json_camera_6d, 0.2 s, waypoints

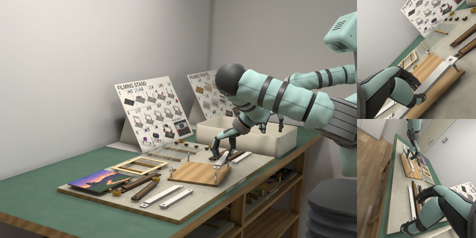R 361 42 1963, -4 98 20, -94 3 -35, 60, tips 13 3 105, 17 76 106, 4 76 105. L 153 129 1724, -6 98 21, 95 12 -28, 16, tips 13 -26 104, 18 -54 105, 3 -54 105. Base. Camera 560, 4 -98 -20
{"right": {"position": [0.361, 0.042, 1.963], "rotation": [0.347, 0.200, -0.916, -0.937, 0.032, -0.347], "gripper": 0.060, "thumb": [0.013, 0.003, 0.105], "index": [0.017, 0.076, 0.106], "middle": [0.004, 0.076, 0.105]}, "left": {"position": [0.153, 0.129, 1.724], "rotation": [0.302, -0.179, 0.937, 0.951, 0.122, -0.283], "gripper": 0.016, "thumb": [0.013, -0.026, 0.104], "index": [0.018, -0.054, 0.105], "middle": [0.003, -0.054, 0.105]}, "base": [0.000, 0.000, 0.000]}

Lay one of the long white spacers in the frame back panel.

{"right": {"position": [0.361, 0.042, 1.962], "rotation": [0.346, 0.203, -0.916, -0.937, 0.033, -0.347], "gripper": 0.060, "thumb": [0.013, 0.003, 0.105], "index": [0.017, 0.075, 0.105], "middle": [0.004, 0.076, 0.105]}, "left": {"position": [0.152, 0.133, 1.725], "rotation": [0.303, -0.183, 0.935, 0.951, 0.124, -0.284], "gripper": 0.001, "thumb": [0.014, -0.037, 0.101], "index": [0.018, -0.047, 0.103], "middle": [0.003, -0.051, 0.104]}, "base": [0.000, 0.000, 0.000]}
